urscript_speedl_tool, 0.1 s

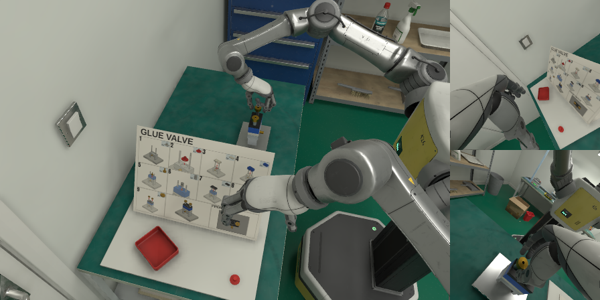R 141 800 886, 0 100 1, 99 1 -13, 32, tips 15 27 134, 25 75 135, 6 75 135, -11 43 71. L 82 550 297, 0 100 0, 97 0 -23, 104, tips 9 10 133, 25 -112 135, 7 -113 135, -11 -113 131. Base. Camera 963, 2 77 64, 100 -2 0

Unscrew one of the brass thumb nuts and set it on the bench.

speedl(in_tool([0.000, 0.000, 0.000, -0.01, -0.02, 1.93]), a=5) # right
rq_move(177) # right
set_thumb([0.000, 0.000, 0.000]) # right
set_index([0.000, 0.000, 0.000]) # right
set_middle([0.000, 0.000, 0.000]) # right
set_ring([0.000, 0.000, 0.000]) # right
speedl(in_tool([0.000, 0.000, 0.000, 0.00, 0.00, 0.00]), a=5) # left
rq_move(0) # left
set_thumb([0.000, 0.000, 0.000]) # left
set_index([0.000, 0.000, 0.000]) # left
set_middle([0.000, 0.000, 0.000]) # left
set_ring([0.000, 0.000, 0.000]) # left
set_base([0.000, 0.000, 0.00])
